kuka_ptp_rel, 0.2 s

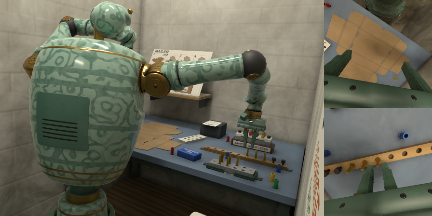R joints 36 108 -53 98 125 -73 31, 326 -605 871, 0 1 -100, 31 95 1, 20. L joints 140 11 -96 108 157 -97 121, 349 -15 1093, 0 0 -100, 0 100 0, 110. Torso joints 257. Base. Camera -804 -455 1203, 96 21 -18, 23 -97 7

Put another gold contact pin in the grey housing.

R: PTP_REL {A1 -0.60, A2 -1.59, A3 -1.26, A4 -0.71, A5 -1.95, A6 2.26, A7 -0.47}
L: PTP_REL {A1 0.03, A2 0.11, A3 0.02, A4 0.14, A5 -0.01, A6 0.03, A7 0.02}
